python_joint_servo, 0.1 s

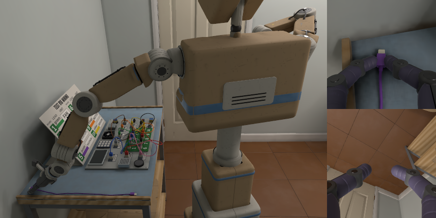R joints 112 42 -113 135 -71 -4 76, 322 -253 232, 17 4 -98, -26 97 -1, 26, tips 0 -21 146, 0 21 147. L joints 11 71 -123 48 26 -29 -96, 78 846 14, 31 70 -64, 91 -40 0, 6, tips 0 11 145, 0 -12 147. Torso joints 659. Base. Camera -842 430 772, 88 -16 -45, -20 -98 -5
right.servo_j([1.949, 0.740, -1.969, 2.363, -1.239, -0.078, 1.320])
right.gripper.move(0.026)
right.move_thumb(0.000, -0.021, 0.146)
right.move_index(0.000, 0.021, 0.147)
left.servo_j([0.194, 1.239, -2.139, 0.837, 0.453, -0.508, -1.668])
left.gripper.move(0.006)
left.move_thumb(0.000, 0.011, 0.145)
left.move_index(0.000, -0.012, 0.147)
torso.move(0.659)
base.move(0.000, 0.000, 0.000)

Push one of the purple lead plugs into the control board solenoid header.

right.servo_j([1.949, 0.742, -1.969, 2.363, -1.239, -0.078, 1.319])
right.move_thumb(0.000, -0.022, 0.146)
right.move_index(0.000, 0.022, 0.147)
left.servo_j([0.195, 1.239, -2.138, 0.837, 0.453, -0.508, -1.668])
left.gripper.move(0.000)
left.move_thumb(0.000, -0.019, 0.126)
left.move_index(0.000, 0.031, 0.114)
